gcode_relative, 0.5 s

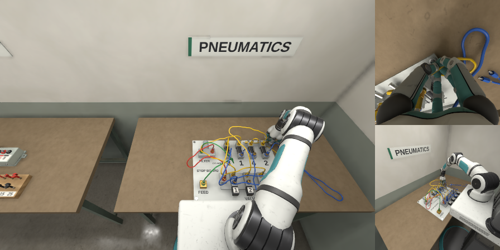R 622 -384 31, 1 0 -100, -100 -10 -1, 0, tips 0 -3 147, 11 -5 147, 5 9 147, -6 8 147, -10 -3 149. Base. Camera 20 184 933, 64 0 -77, 0 -100 0

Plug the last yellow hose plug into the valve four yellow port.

G91 G1 X1.0 Y-17.5 Z10.8 A0.0 B-0.5 C0.0 S11.3
